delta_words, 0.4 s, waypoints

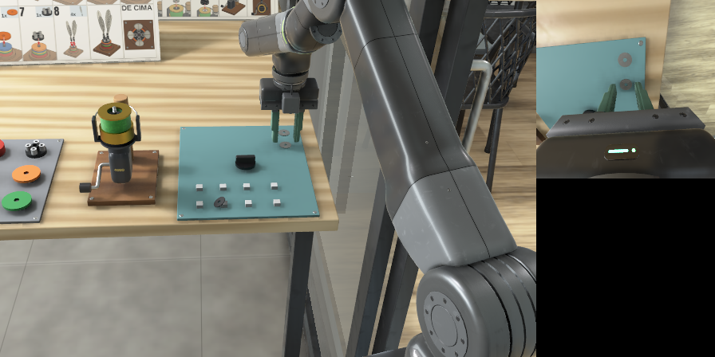R 67 708 1093, 0 100 0, 100 0 9, 33. Base. Camera 734, 3 60 80, 100 -4 0

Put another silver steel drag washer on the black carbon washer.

R down 14 tipaway 0 B500500500
